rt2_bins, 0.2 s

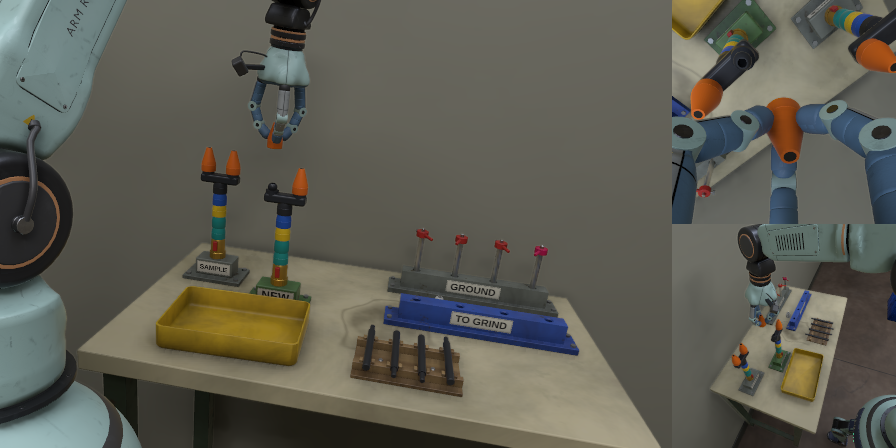R 509 -154 318, 9 7 -99, 94 32 11, 18, tips 0 -16 145, 15 9 146, -15 8 146. Base. Camera -429 -356 469, 95 8 -31, 11 -99 10

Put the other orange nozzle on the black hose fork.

0 107 124 113 128 128 137 229 128 128 128 128 128 128 129 128 128 128 128 128
